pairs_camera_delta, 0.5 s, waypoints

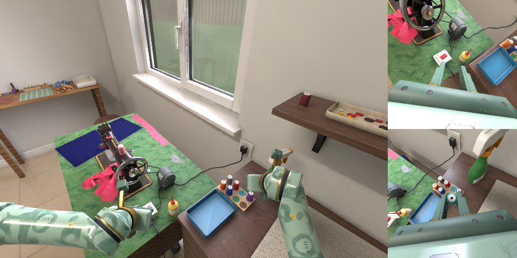R 215 184 600, 3 26 97, 100 4 -4, 23. L -164 260 561, 7 24 97, 99 6 -8, 34. Base. Head 18 34. Camera 1476, 0 -83 -56

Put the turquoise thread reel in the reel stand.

R: position x=-2 y=+51 z=+78 rotation rx=+0.3 ry=+0.0 rz=+0.0 grip=-6 | L: position x=+0 y=+0 z=+0 | base forward=+0 left=+0 turn_left=+0.0 | head pan=-0.1 tilt=+0.1
